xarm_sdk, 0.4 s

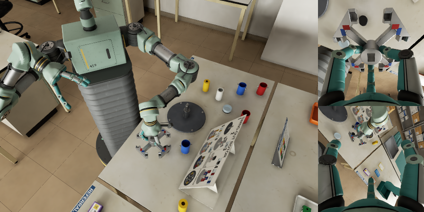R 384 -104 523, 48 61 -63, 87 -39 29, 142, tips 0 -82 147, 71 41 147, -71 41 147. L 514 146 199, 1 0 -100, 98 18 1, 42, tips 0 30 145, 25 -15 145, -25 -14 145. Base. Camera 1075 33 1159, -61 17 -78, 32 95 -4
right.set_servo_cartesian([384.2, -103.6, 522.6, 155.4, -46.2, 84.3])
right.set_gripper_position(850)
right.move_thumb(0.0, -81.8, 146.7)
right.move_index(70.7, 40.8, 146.7)
right.move_middle(-70.7, 40.8, 146.7)
left.set_servo_cartesian([513.9, 145.8, 199.3, 179.4, -0.1, 100.2])
left.set_gripper_position(253)
left.move_thumb(0.0, 29.5, 145.2)
left.move_index(24.7, -15.0, 145.4)
left.move_middle(-25.1, -14.5, 145.3)
base.move(0.0, 0.0, 0.0)

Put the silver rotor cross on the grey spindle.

right.set_servo_cartesian([384.0, -103.8, 522.6, 155.4, -46.2, 84.2])
left.set_servo_cartesian([427.2, 200.1, 202.1, 180.3, 0.0, 121.3])
left.set_gripper_position(163)
left.move_thumb(0.0, -2.7, 128.2)
left.move_index(-13.8, 8.4, 116.3)
left.move_middle(12.4, 9.8, 117.3)
